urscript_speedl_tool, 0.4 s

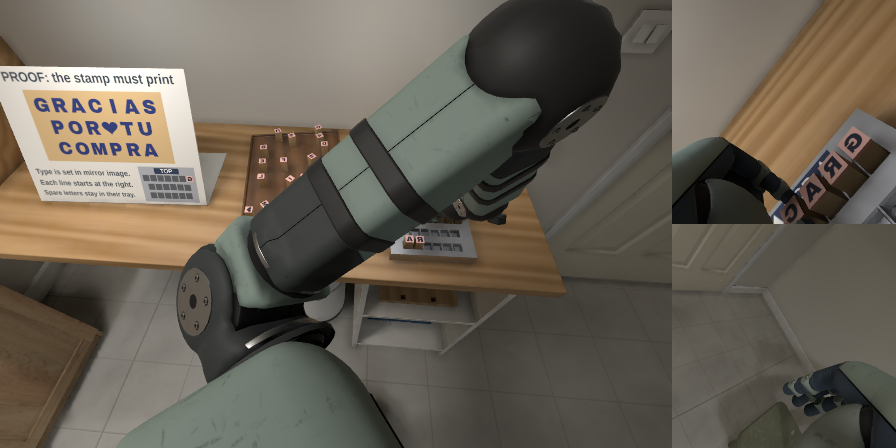R 472 379 -178, 0 100 0, 98 0 20, 81, tips 13 -10 103, 18 89 104, 3 90 105, -11 90 102. L 211 531 409, 0 100 4, -6 4 -100, 5, tips 13 -27 104, 13 -51 105, 6 -38 53, -9 -35 47. Base. Head 58 54. Camera 581, 0 81 58, 100 0 0

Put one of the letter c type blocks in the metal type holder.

speedl(in_tool([0.000, 0.000, 0.000, 0.00, 0.00, 0.00]), a=5) # right
rq_move(0) # right
set_thumb([0.000, 0.000, 0.000]) # right
set_index([0.000, 0.000, 0.000]) # right
set_middle([0.000, 0.000, 0.000]) # right
set_ring([0.000, 0.000, 0.000]) # right
speedl(in_tool([0.000, 0.000, 0.000, 0.00, 0.00, 0.00]), a=5) # left
rq_move(234) # left
set_thumb([0.000, 0.018, 0.005]) # left
set_index([-0.003, -0.020, 0.005]) # left
set_middle([0.000, 0.000, 0.000]) # left
set_ring([0.000, 0.000, 0.000]) # left
set_base([0.000, 0.000, 0.000])
set_head([0.00, 0.00])
